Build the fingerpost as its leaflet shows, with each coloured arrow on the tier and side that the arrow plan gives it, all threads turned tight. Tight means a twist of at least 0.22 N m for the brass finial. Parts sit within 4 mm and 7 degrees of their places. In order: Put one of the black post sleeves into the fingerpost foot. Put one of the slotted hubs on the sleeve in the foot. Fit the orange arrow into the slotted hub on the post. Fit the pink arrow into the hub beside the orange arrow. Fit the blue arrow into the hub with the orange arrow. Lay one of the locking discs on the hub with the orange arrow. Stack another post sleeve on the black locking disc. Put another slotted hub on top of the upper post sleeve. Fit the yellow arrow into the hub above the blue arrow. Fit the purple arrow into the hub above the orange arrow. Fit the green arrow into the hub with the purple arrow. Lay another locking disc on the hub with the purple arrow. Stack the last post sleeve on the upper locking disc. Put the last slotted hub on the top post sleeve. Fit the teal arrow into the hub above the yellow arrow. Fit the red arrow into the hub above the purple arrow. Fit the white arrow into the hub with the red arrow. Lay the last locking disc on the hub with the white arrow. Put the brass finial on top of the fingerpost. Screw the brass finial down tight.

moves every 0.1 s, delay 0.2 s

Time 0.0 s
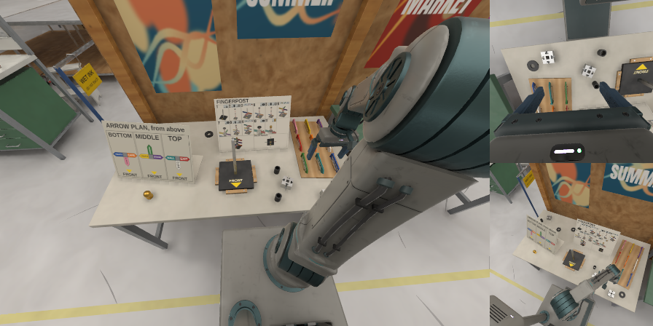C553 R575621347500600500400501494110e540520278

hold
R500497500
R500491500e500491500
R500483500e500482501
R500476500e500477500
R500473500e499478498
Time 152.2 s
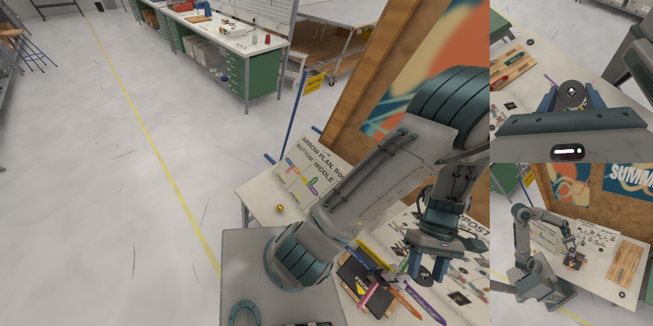C553 R627645254489570429401500515054e577536299

R500539500
R500527500
R500513500
hold
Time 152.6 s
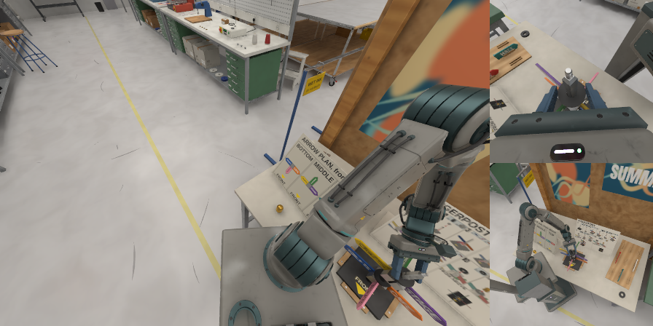C553 R627661254489569429401499515054e587546307

hold
R500501500500500499524
hold
hold
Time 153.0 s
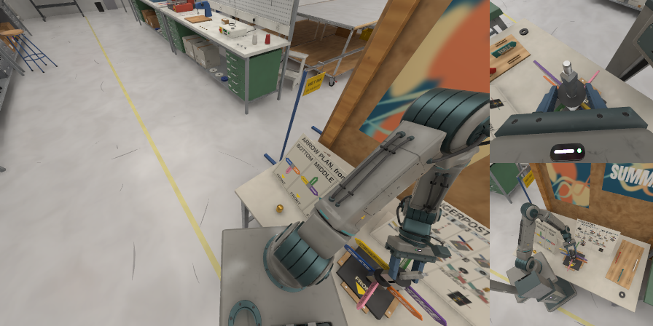C553 R627663254489570429401499515054e589548308

hold
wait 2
R502488516
R506476533
R511468546500497500500
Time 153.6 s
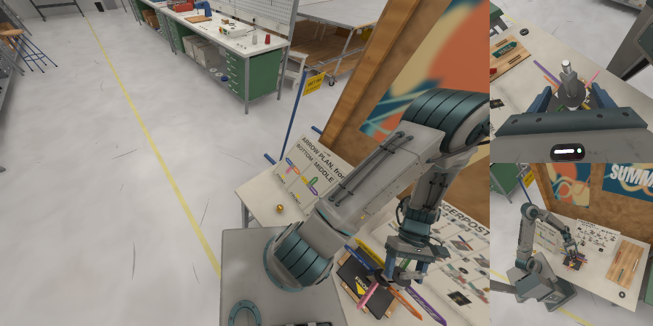C553 R627663254489570429401500515078e589548308

R515468549500493501497e481487499
R523469550500485501500
R530472549500477500500
R531476547500470500500
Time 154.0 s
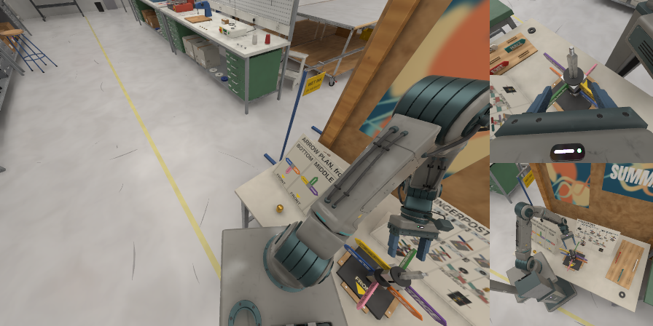C553 R631652271493570429401500510075e581543309

R529480545500467500500
R524484544500466500500
R520487547500465500496
R514490550500465500500
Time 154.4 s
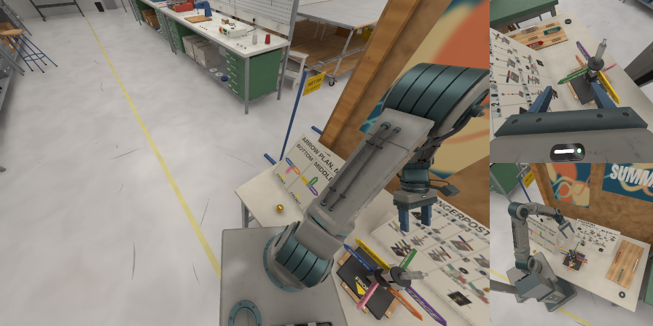C553 R642642288516570430403500477075e573539309

R510491552500465500500
R506493553501466500500
R504495554501466500497
R501497554500466500500
